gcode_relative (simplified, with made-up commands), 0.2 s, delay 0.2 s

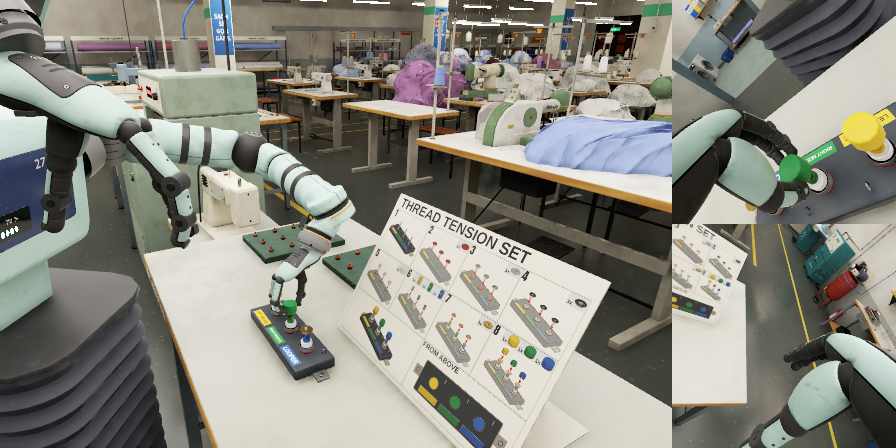R 468 -311 1224, 0 0 -100, 100 0 0, 81, tips 13 -10 103, 18 89 104, 3 90 105. L 461 142 880, -1 -1 -100, 60 80 -2, 24, tips 12 -20 104, 20 -57 105, 5 -58 105. Base. Camera 664 -575 1336, -14 92 -37, 99 15 -1

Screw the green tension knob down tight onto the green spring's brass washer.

T2 G91 G1 X0.4 Y1.1 Z-1.4 A0.1 B0.0 C22.9 S22.7
